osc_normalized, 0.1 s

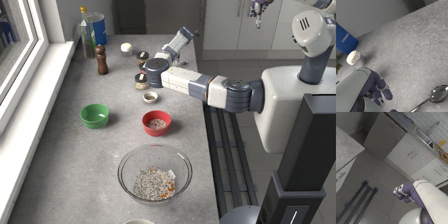R 515 76 343, 0 0 -100, 100 0 0, 96, tips 15 -12 123, 21 106 124, 4 106 125, -13 107 122, -28 104 102. L 652 433 50, 0 0 -100, -80 -60 0, 9, tips 17 -29 106, 18 -62 107, 6 -44 74, -10 -40 66, -21 -39 59. Base. Camera -842 485 985, 76 -1 -65, -2 -100 0

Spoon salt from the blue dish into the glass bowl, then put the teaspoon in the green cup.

[0.000, 0.000, 0.000, 0.000, 0.000, 0.000, -1.00, 0.000, 0.000, 0.000, 0.000, 0.000, 0.000, 0.000, 0.000, 0.000, 0.000, 0.000, 0.000, 0.000, 0.000, 0.000, 0.001, 0.000, -0.012, 0.000, 0.000, 0.000, 0.87, -0.006, 0.029, 0.018, -0.010, -0.043, 0.017, 0.000, 0.006, 0.014, -0.006, -0.001, 0.010, 0.000, 0.007, 0.009, 0.000, 0.000, 0.000]
